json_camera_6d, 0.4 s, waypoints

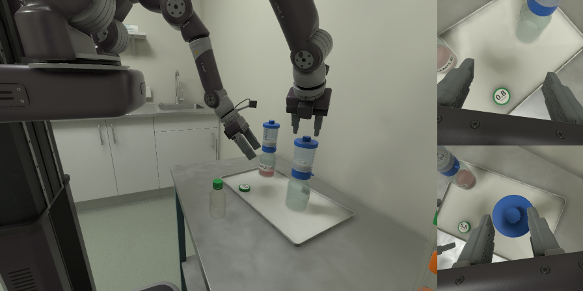R 247 -47 569, 27 65 71, 86 17 -48, 44. L 121 16 699, 59 81 6, -33 31 -89, 90. Base. Camera 406, 1 -95 -33
{"right": {"position": [0.247, -0.047, 0.569], "rotation": [0.428, -0.743, 0.515, 0.863, 0.168, -0.476], "gripper": 0.044}, "left": {"position": [0.121, 0.016, 0.699], "rotation": [0.739, -0.504, -0.446, -0.330, 0.307, -0.893], "gripper": 0.090}, "base": [0.000, 0.000, 0.000]}

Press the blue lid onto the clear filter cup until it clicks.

{"right": {"position": [0.197, -0.063, 0.517], "rotation": [0.434, -0.740, 0.514, 0.863, 0.178, -0.472], "gripper": 0.065}, "left": {"position": [0.121, 0.016, 0.699], "rotation": [0.739, -0.505, -0.447, -0.329, 0.308, -0.893], "gripper": 0.090}, "base": [0.000, 0.000, 0.000]}
